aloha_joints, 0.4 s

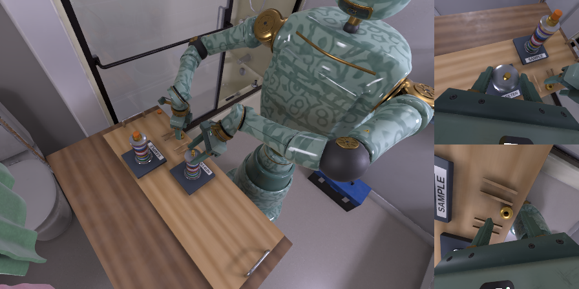R joints 39 55 -50 109 95 -109 -47, 405 -309 892, 0 0 -100, -83 -56 0, 60. L joints 96 -2 -112 95 62 -71 -72, 483 -128 1003, 60 -31 -74, -49 -87 -3, 58. Torso joints 389. Base. Camera 734 177 1597, -46 -38 -80, -74 67 11
[1.672, -0.030, -1.951, 1.662, 1.081, -1.240, -1.262, 0.53, 0.678, 0.964, -0.879, 1.894, 1.653, -1.901, -0.815, 0.55, 0.389, 0.000, 0.000, 0.000]

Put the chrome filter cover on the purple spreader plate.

[1.670, -0.029, -1.950, 1.659, 1.080, -1.235, -1.265, 0.63, 0.680, 0.964, -0.879, 1.894, 1.656, -1.902, -0.815, 0.43, 0.389, 0.000, 0.000, 0.000]
